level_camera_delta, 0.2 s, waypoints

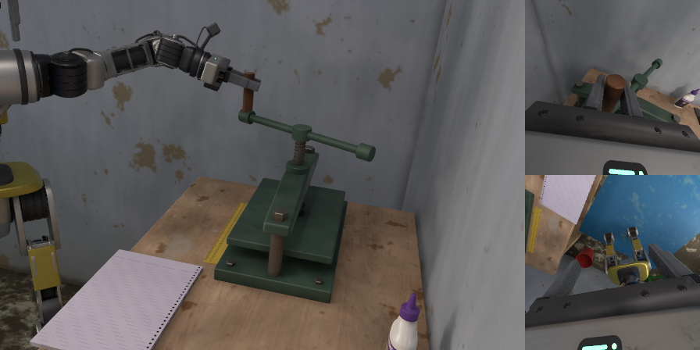R -469 143 832, 0 100 0, -85 0 -52, 110. L 2 263 1137, 96 27 -3, -3 0 -100, 25. Camera 624, 3 40 92, 100 -8 0

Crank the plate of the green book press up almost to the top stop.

R500501499500500500500 L473500442500511500489
